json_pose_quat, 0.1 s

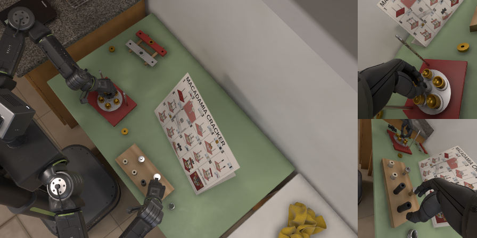R 287 -401 110, 0 0 -100, 78 63 0, 48, tips 12 9 105, 20 70 106, 6 70 106, -8 34 55, -18 33 50. L 422 48 72, 0 0 -100, -86 51 0, 10, tips 13 -25 104, 20 -48 105, 5 -48 105, -9 -35 47, -18 -35 43. Base. Camera 186 -569 1550, 25 21 -94, 74 -67 4
{"right": {"position": [0.287, -0.401, 0.110], "rotation": [0.000, -0.430, -0.903, 0.000], "gripper": 0.048, "thumb": [0.012, 0.009, 0.105], "index": [0.020, 0.070, 0.106], "middle": [0.006, 0.070, 0.106], "ring": [-0.008, 0.034, 0.055], "little": [-0.018, 0.033, 0.050]}, "left": {"position": [0.422, 0.048, 0.072], "rotation": [0.001, 0.495, -0.869, 0.000], "gripper": 0.010, "thumb": [0.013, -0.025, 0.104], "index": [0.020, -0.048, 0.105], "middle": [0.005, -0.048, 0.105], "ring": [-0.009, -0.035, 0.047], "little": [-0.018, -0.035, 0.043]}, "base": [0.000, 0.000, 0.000]}

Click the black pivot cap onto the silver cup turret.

{"right": {"ring": [-0.008, 0.034, 0.056]}, "left": {"position": [0.422, 0.048, 0.065], "gripper": 0.000, "thumb": [0.013, -0.040, 0.100], "index": [0.018, -0.040, 0.102], "middle": [0.004, -0.042, 0.102]}}
